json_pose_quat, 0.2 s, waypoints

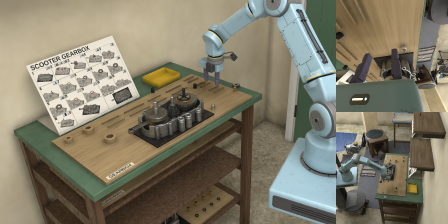R 565 -220 108, 1 -1 -100, -96 27 -1, 47. Camera -102 1148 847, 48 -72 -50, -85 -52 -8
{"arm": {"position": [0.565, -0.220, 0.108], "rotation": [0.001, 0.604, -0.797, 0.007], "gripper": 0.047}}

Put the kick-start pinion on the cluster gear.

{"arm": {"position": [0.553, -0.272, 0.091], "rotation": [0.001, 0.604, -0.797, 0.008]}}
